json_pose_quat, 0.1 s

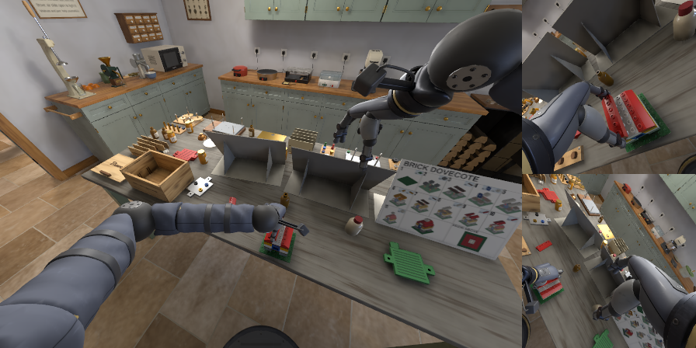R 460 -203 481, -1 0 -100, 99 14 -1, 89, tips 15 -5 124, 24 99 125, 6 99 125, -10 40 66, -22 39 60. L 478 -60 125, 0 0 -100, -94 35 0, 92, tips 15 8 124, 23 -100 126, 6 -97 125, -10 -43 56, -22 -42 51. Base. Head 0 43. Camera 133 1 711, 73 0 -68, 0 -100 0
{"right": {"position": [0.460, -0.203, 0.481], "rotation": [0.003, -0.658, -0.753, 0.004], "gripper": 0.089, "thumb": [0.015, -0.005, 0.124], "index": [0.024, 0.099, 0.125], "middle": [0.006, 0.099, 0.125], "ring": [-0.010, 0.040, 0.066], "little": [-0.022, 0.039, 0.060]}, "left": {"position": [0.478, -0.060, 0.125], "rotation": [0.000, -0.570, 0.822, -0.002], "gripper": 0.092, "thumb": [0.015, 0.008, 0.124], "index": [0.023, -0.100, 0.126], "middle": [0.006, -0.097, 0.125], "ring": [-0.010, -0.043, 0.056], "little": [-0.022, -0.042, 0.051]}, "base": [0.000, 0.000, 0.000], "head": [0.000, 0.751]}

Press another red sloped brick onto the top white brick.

{"right": {"position": [0.460, -0.204, 0.481], "index": [0.024, 0.099, 0.126], "middle": [0.006, 0.099, 0.126], "little": [-0.021, 0.039, 0.060]}, "left": {"position": [0.478, -0.060, 0.124], "rotation": [-0.002, -0.569, 0.822, -0.006], "gripper": 0.077, "thumb": [0.017, -0.033, 0.125], "index": [0.022, -0.083, 0.129], "middle": [0.006, -0.079, 0.124], "ring": [-0.010, -0.043, 0.055], "little": [-0.022, -0.042, 0.050]}, "head": [0.002, 0.751]}
